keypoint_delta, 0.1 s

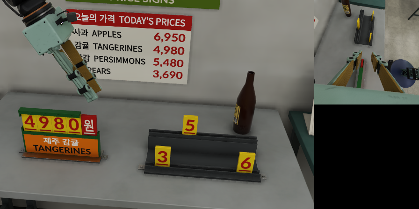R -176 516 974, 52 86 -5, -8 0 -100, 40. Camera 774, 2 50 87, 100 -3 0

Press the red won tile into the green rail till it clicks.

done
